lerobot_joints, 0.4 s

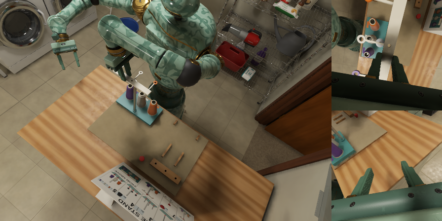R joints 71 70 -64 96 -71 64 -79, 537 -277 145, 28 77 -58, 94 -34 1, 63. L joints 133 11 -95 83 -117 145 116, 440 63 339, -6 26 -96, 98 20 -1, 23. Torso joints 286. Base. Camera 736 466 994, -42 -24 -88, -71 69 15
{"right_j1.pos": 71.1, "right_j2.pos": 69.7, "right_j3.pos": -64.5, "right_j4.pos": 95.5, "right_j5.pos": -71.3, "right_j6.pos": 64.4, "right_j7.pos": -79.3, "right_grip.pos": 57, "left_j1.pos": 133.0, "left_j2.pos": 11.0, "left_j3.pos": -94.7, "left_j4.pos": 82.9, "left_j5.pos": -116.7, "left_j6.pos": 144.7, "left_j7.pos": 115.8, "left_grip.pos": 21, "t1.pos": 286.0, "forward.pos": 0.0, "left.pos": 0.0, "turn_left.pos": 0.0}

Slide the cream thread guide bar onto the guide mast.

{"right_j1.pos": 71.0, "right_j2.pos": 69.7, "right_j3.pos": -64.5, "right_j4.pos": 95.5, "right_j5.pos": -71.3, "right_j6.pos": 64.4, "right_j7.pos": -79.3, "right_grip.pos": 57, "left_j1.pos": 132.9, "left_j2.pos": 11.1, "left_j3.pos": -94.7, "left_j4.pos": 83.4, "left_j5.pos": -116.2, "left_j6.pos": 144.3, "left_j7.pos": 116.5, "left_grip.pos": 12, "t1.pos": 286.5, "forward.pos": 0.0, "left.pos": 0.0, "turn_left.pos": 0.0}
